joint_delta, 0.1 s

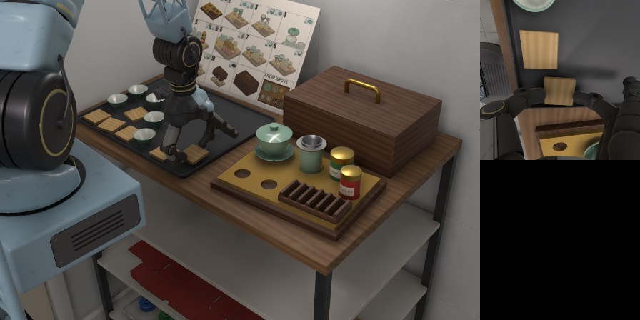R joints -35 47 -8 119 23 10 4, 559 264 26, 8 1 -100, 99 6 8, 46, tips 0 -37 160, 30 116 164, 0 32 160, -30 114 166. Torso joints 632. Base. Camera -198 -745 838, 56 62 -56, 73 -68 -3

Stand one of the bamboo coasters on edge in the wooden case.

R486474482507503522515485t500505498i500493505m500493498r500501499 B500500500
